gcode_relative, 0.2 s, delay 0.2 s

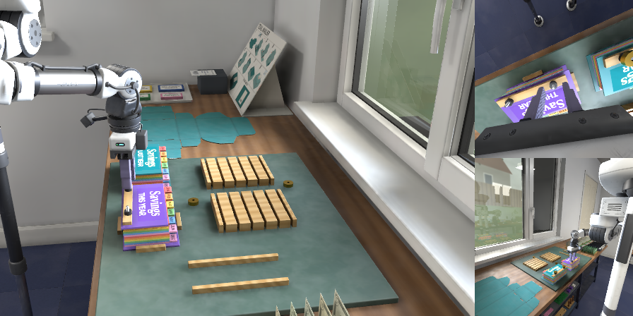R 477 -162 106, 0 0 -100, 17 99 0, 34. Base. Camera 521 -1247 627, 17 90 -40, 98 -17 2

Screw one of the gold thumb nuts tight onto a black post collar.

G91 G1 X41.4 Y8.5 Z5.0 A0.0 B-0.1 C0.1 S42.8
